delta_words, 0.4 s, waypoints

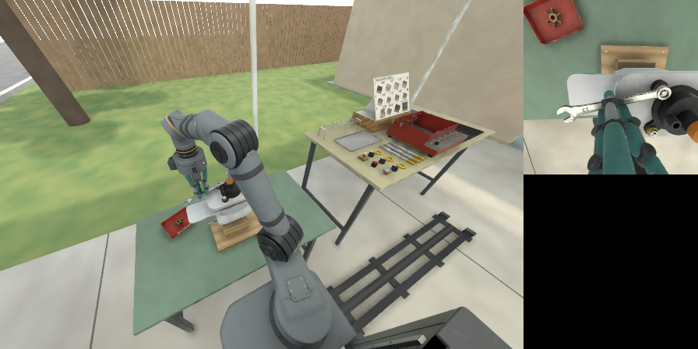R -246 537 484, 0 100 0, 33 0 94, 21. Base. Camera 864, 0 67 74, 100 0 0

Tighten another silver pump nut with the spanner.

R left 17 up 1 away 35 cw 26 tipleft 1 close 21
